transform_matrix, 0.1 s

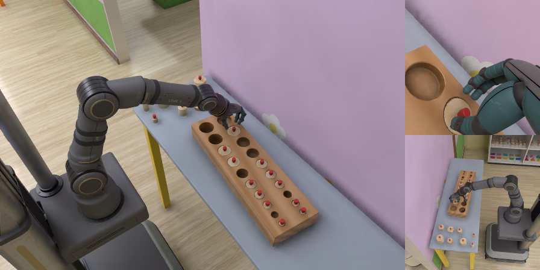R 556 -43 90, 3 -1 -100, 100 -1 3, 33, tips 13 16 104, 21 60 105, 5 63 105. Base. Camera 38 -693 939, 35 58 -74, 83 -55 -4
matrix: 0.010 0.999 0.034 0.556 1.000 -0.010 -0.013 -0.043 -0.012 0.034 -0.999 0.090; gripper: 0.033; thumb: 0.013 0.016 0.104; index: 0.021 0.060 0.105; middle: 0.005 0.063 0.105
base: 0.000 0.000 0.000

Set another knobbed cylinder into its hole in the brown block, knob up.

matrix: -0.052 0.998 0.021 0.557 0.999 0.052 -0.003 0.010 -0.005 0.020 -1.000 0.093; gripper: 0.032; thumb: 0.013 0.017 0.104; index: 0.020 0.062 0.105; middle: 0.005 0.062 0.105
